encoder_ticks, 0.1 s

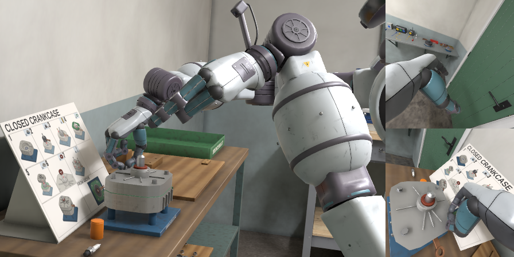R joints 109 33 -83 96 70 -58 22, 790 33 981, 0 1 -100, 72 70 0, 0, tips 22 45 133, 27 70 137, 9 56 79. L joints 36 56 33 139 25 -115 109, 532 589 1230, 79 5 -61, 9 -100 4, 68, tips 21 2 153, 21 -118 155, 9 -54 93. Torso joints 439. Base. Camera 272 1553 1380, 21 -96 -17, -97 -23 7
3284,2421,1104,3144,2846,1388,2299,0,22,45,133,27,70,137,9,56,79,2459,2687,2427,3626,2336,740,3287,68,21,2,153,21,-118,155,9,-54,93,439,0,0,2048

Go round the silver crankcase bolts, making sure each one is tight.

3285,2418,1102,3163,2783,1356,2423,0,27,62,124,31,52,125,9,56,79,2458,2687,2428,3626,2336,740,3286,68,21,2,153,21,-118,154,9,-54,93,439,0,0,2048
